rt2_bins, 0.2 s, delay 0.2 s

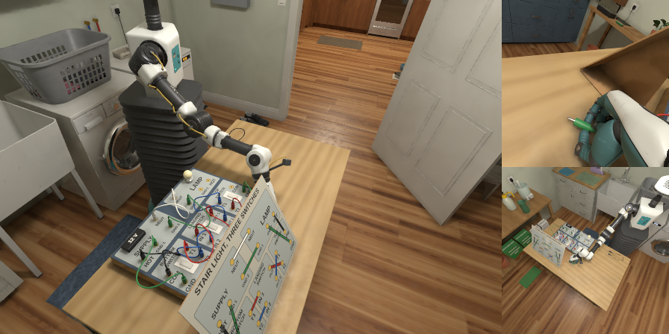R 615 -550 -5, 20 5 -98, 26 -96 0, 2, tips 18 33 106, 18 58 108, 6 43 74, -10 40 66, -21 39 59. Base. Camera 619 -1214 830, -11 73 -67, 99 17 3

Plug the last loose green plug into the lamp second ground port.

0 128 128 128 128 128 128 255 128 132 126 129 123 125 128 128 127 128 128 127 128 128 127 128 128 128
